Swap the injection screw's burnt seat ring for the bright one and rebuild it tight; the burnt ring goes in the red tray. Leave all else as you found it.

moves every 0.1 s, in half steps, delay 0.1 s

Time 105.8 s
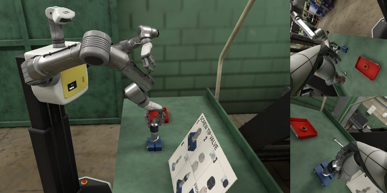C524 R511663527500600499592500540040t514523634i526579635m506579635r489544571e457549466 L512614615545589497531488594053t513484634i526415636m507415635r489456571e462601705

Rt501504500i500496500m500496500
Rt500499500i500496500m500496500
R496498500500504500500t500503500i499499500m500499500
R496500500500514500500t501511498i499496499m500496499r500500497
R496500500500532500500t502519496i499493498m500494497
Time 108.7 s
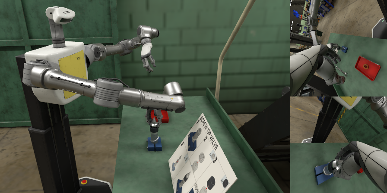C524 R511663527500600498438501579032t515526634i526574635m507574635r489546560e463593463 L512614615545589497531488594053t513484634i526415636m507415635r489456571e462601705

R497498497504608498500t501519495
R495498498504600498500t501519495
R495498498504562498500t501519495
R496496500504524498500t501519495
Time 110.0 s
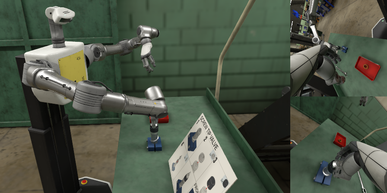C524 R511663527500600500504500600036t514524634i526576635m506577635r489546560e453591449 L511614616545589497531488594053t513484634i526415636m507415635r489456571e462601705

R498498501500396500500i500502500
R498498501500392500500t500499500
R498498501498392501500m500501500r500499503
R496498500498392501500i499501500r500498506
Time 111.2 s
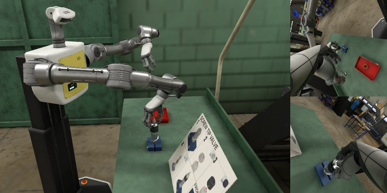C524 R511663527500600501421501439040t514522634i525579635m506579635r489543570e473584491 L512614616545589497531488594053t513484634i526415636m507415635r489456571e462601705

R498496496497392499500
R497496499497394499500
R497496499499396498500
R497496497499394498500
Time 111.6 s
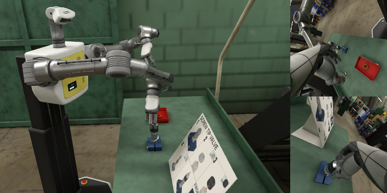C524 R511663527499600500490500401040t514522634i525579635m506579635r489543571e472571492 L512614616545589497531488594053t513484634i526415636m507415635r489456571e462601705

R497496499500394500500
R497496499502396499500
R497498499502394499500
R496498500502394499500
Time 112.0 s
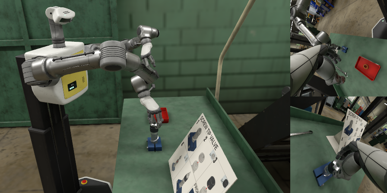C524 R511663527499600500564500423040t514522634i525579635m506579635r489543571e468560483 L512614616545589497531488594053t513484634i526415636m507415635r489456571e462601705

R495498498502396499500e465474433
R497498497502394499500
R497496499502394499500
R497498497503402501500e475470474
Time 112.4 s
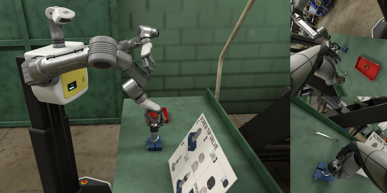C524 R511663527499600499600501493040t514522634i525579635m506579635r489543571e461554469 L512614616545589497531488594053t513484634i526415636m507415635r489456571e462601705

R498496496504440500500
hold
R499498498504498498500
hold
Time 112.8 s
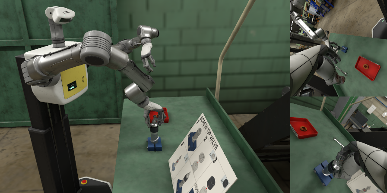C524 R511663527500600499592501539040t514522634i525579635m506579635r489543571e457550466 L512614616545589497531488594053t513484634i526415636m507415635r489456571e462601705

hold
Rt500503500i500499500m500498500
R497498499500502500500t501506500i500496500m500495500
hold
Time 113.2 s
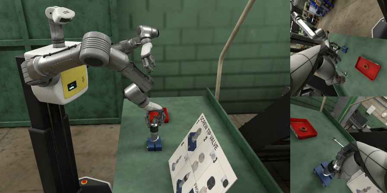C524 R511663527500600500592500539040t514523634i525579635m506579635r489543571e457550465 L512614615545589497531488594053t513484634i526415636m507415635r489456571e462601705

Rt500501500i500496500m500495500
Rt501505499i500499500m500498499
R497500499500504500500t501512497i500496499m500496498r500501498
R497500499500514500500t502520495i499493498m500493497r500500497
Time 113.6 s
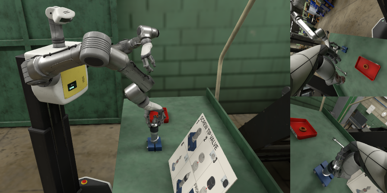C524 R511663527500600500592500538035t514525635i526576635m506575635r489543571e457550465 L512614616545589497531488594053t513484634i526415636m507415635r489456571e462601705

R496498500500530500500t502521494i499492498m500491497r500500497
R496498502500562500500t502520494r500500497e517524514
R498498501500592500500t502519495i499491498r500500497
R498498501500604500500t502519495r500500497
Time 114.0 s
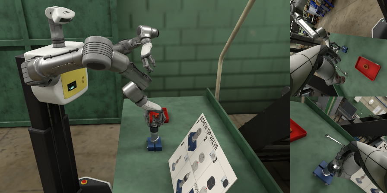C524 R511663527500600500600500505033t515527634i526576635m507575635r489544567e458554465 L512614615545589497531488594053t513484634i526415636m507415635r489456571e462601705

R498498501500608500500t502520495r500501497e541528571
R498498501498608501500t502520495r500501497
R500498500498608501500t502520495r500501497
R499498498498608501500t502520495r500501497
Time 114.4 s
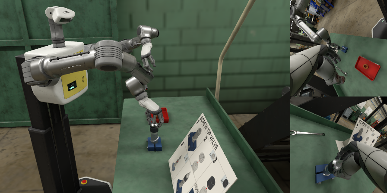C524 R511663527500600501574501432032t515526634i526575635m507575635r489544563e466559478 L512614616545589497531488594053t513484634i526415636m507415635r489456571e462601705

R499498498498608501500t502520495i499493499
R499498498498608501500t502520495r500501498
R499498498498606501500t502520495r500501499
R499498498500608500500t502521495
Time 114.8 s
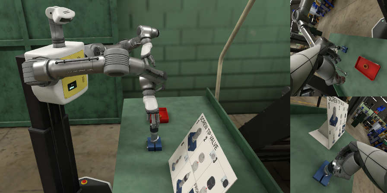C524 R511663527500600500503500400033t515526634i526575635m507575635r489546560e471569489 L512614616545589497531488594053t513484634i526415636m507415635r489456571e462601705

R498498496499608498500t502520495r500501500
R498498496500606500500t502520495
R498498496500608500500t502520495
R497498497500608500500t502520495i498492498
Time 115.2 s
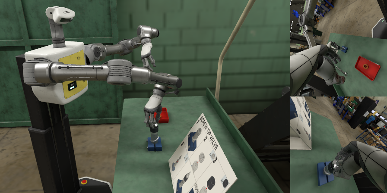C524 R511663527500600500430500428032t515526634i526575635m507575635r489547560e473581492 L512614616545589497531488594053t513484634i526415636m507415635r489456571e462601705

R497498497500608500500t502520495
R497498497502608499500t502520495
R496498495502608499500t502520495
R496498495502608499500t502520495e479526430
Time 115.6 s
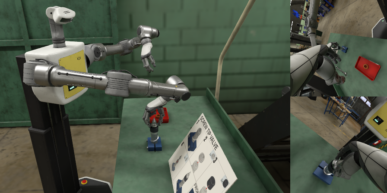C524 R511663527500600499400500500032t515526634i525576635m507575635r489547560e472591486 L512614616545589497531488594053t513484634i526415636m507415635r489456571e462601705

R497498497502608499500t502520495
R497498497502608499500t502520495
R496498495502608499500t502520495
R497498497502610499500t502520495
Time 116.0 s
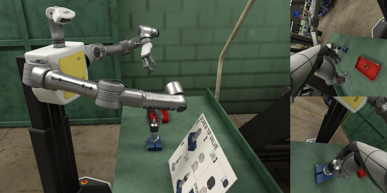C524 R512663527500600498430501572032t515526634i525575635m507575635r489547560e465595468 L512614615545589497531488594053t513484634i526415636m507415635r489456571e462601705

R495498498504610498500t502520495m500492498
R495498498504608498500t502520495
R495498498504600498500t502520495
R495498498504564498500t502520495
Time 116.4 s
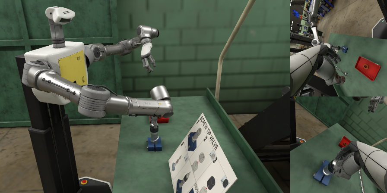C524 R511664527500600499512501599033t515526634i525575635m507575635r489547560e451591447 L512614615545589497531488594053t513484634i526415636m507415635r489456571e462602705

Rt502520495
Rt501520495
Rt501520495
Rt501515496i500494498m500494498
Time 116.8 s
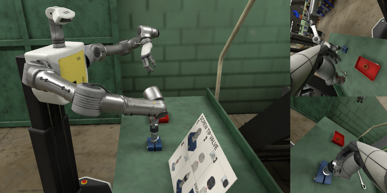C524 R511664527500600500521500598032t515527634i525576635m507575635r489547560e450590445 L512614616545589497531488594053t513484634i526415636m507415635r489456571e462602705

Rt500505499i500498499m500498499
R496498500500498500500t500499500i500501500m500501500
R496498500500488500500
R496498500500470500500i500501500m500501500
R497498499500440500500t500499500i500501500m500501500
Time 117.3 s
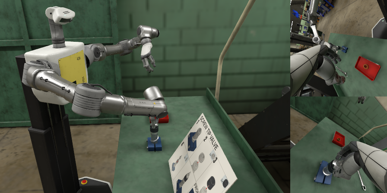C524 R511663527500600500517500598036t514524634i526577635m507576635r489547560e450590445 L512614616545589497531488594053t513484634i526415636m507415635r489456571e462601705

R500498500500410500500t500497500i500503500m500503500
R500500500500398500500i500502500
R498500501498394501500i500501500r500499501
R496498502498394501500r500498505
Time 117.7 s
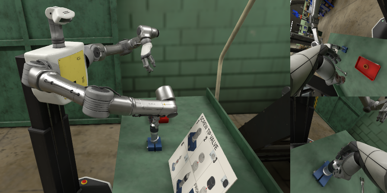C524 R511664527501600501460500592040t514522634i526579635m507579635r489547560e458596456 L512614615545589497531487594053t513484634i526415636m507415635r489456571e462601705

R496496500498396501500r500497507
R497496499497396499500m500499500r500497507
R497496499496394500500r500499506
R497498499496394500500
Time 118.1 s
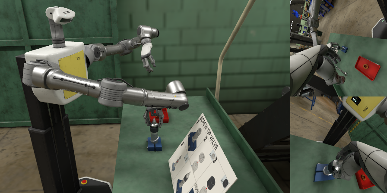C524 R511663527500600502404500527041t514522634i526579635m507579635r489543568e470594480 L512614616545589497531487594053t513484634i526415636m507415635r489456571e462601705

R497498499497396499500
R497496499497396499500r500500501
R497496499497394497500t500501500
R497496499497394497500
